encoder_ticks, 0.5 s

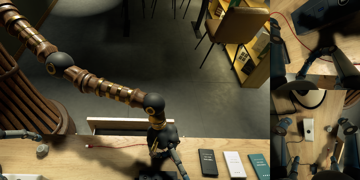R joints 25 87 -84 97 87 -97 -18, 678 -16 1059, 0 0 -100, 0 100 0, 195, tips 0 -110 179, 109 0 179, 0 109 179, -109 0 179. L joints 6 60 29 37 -12 -70 46, 997 444 854, 44 -3 -90, -30 -95 -11, 0, tips 0 8 163, 142 0 161, 1 -6 164, -144 0 159. Torso joints 343. Camera 1062 170 1606, -44 44 -78, 69 72 1
2333,3032,1097,3151,3039,947,1838,195,0,-110,179,109,0,179,0,109,179,-109,0,179,2120,2728,2376,2471,1911,1252,2567,0,0,8,163,142,0,161,1,-6,164,-144,0,159,343

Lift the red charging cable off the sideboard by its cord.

2332,3032,1097,3150,3039,947,1838,195,0,-110,179,109,0,179,0,109,179,-109,0,179,2121,2729,2375,2464,1910,1256,2567,0,0,-11,147,126,0,172,0,24,137,-128,0,171,343
